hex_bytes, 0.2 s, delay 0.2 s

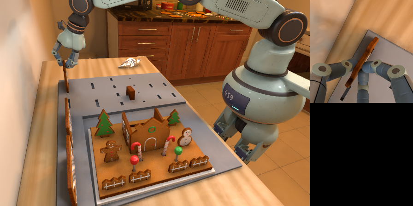R -323 326 722, -38 92 4, 87 34 35, 5, tips 0 -15 146, 6 6 143, -5 7 143. Base. Camera 447, 5 55 83, 100 -10 0

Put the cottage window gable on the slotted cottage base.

7D67E96FD7EC7E878DFF880080D7FF8007F07F77F57F1805800800800
